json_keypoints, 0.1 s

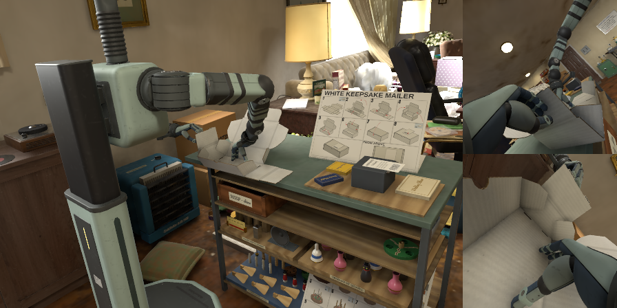R 525 -17 731, 2 3 -100, 18 98 3, 81, tips 13 -14 102, 18 86 105, 2 94 103, -11 91 102. L 458 157 824, 15 -75 -64, -40 55 -73, 10, tips 13 -28 105, 17 -51 105, 3 -51 106, -11 -51 102. Base. Camera -503 -949 1283, 68 65 -35, 66 -74 -9
{"right": {"points": [523.4, -19.9, 850.6, 516.0, -66.1, 729.2, 534.4, 32.8, 732.2], "thumb": [13.3, -13.6, 102.2], "index": [17.6, 86.5, 105.1], "middle": [2.4, 94.3, 103.3], "ring": [-11.0, 90.6, 102.4]}, "left": {"points": [439.5, 246.6, 901.4, 451.9, 164.8, 813.1, 464.0, 148.4, 835.2], "thumb": [13.0, -28.1, 104.8], "index": [17.5, -50.6, 104.7], "middle": [3.2, -50.8, 105.5], "ring": [-10.7, -51.3, 102.0]}, "base": [0.0, 0.0, 0.000]}

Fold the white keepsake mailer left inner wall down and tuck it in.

{"right": {"points": [521.1, -23.1, 834.9, 512.3, -69.0, 714.3, 529.8, 25.7, 715.4], "thumb": [12.4, -2.6, 105.1], "index": [17.6, 84.5, 105.1], "middle": [3.4, 87.3, 105.3], "ring": [-10.9, 89.7, 102.5]}, "left": {"points": [454.1, 235.8, 906.4, 461.9, 156.6, 815.3, 470.1, 137.5, 837.6], "thumb": [13.1, -28.2, 104.8], "index": [17.6, -52.5, 105.2], "middle": [3.3, -50.8, 105.7]}}
